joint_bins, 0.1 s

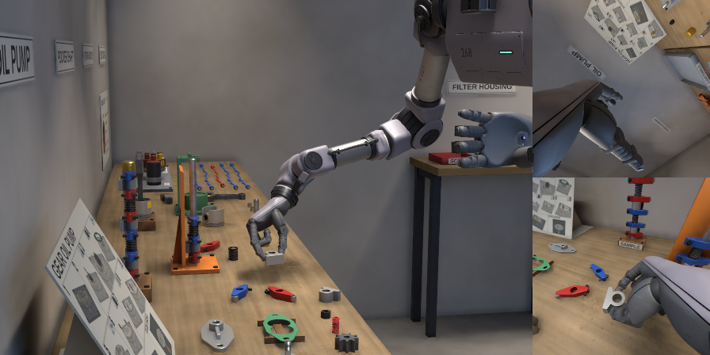R joints -21 38 104 61 -41 13, 377 -357 59, -1 54 -84, 99 -10 -7, 13, tips 15 26 124, 22 64 126, 5 44 64, -12 41 57, -27 39 52. L joints -50 15 138 -90 -35 3, 294 366 373, 49 86 12, -87 49 6, 96, tips 15 12 123, 26 -105 124, 5 -106 125, -16 -106 122, -40 -102 103. Torso joints 589. Base. Camera 912 1210 504, -31 -94 -16, -95 32 0

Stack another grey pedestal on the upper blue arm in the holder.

125 130 137 100 125 167 0 128 130 127 128 126 127 128 128 128 128 128 128 128 128 128 128 128 128 128 128 128 255 128 128 128 128 128 128 128 128 128 128 128 128 128 128 128 128 128 128 128
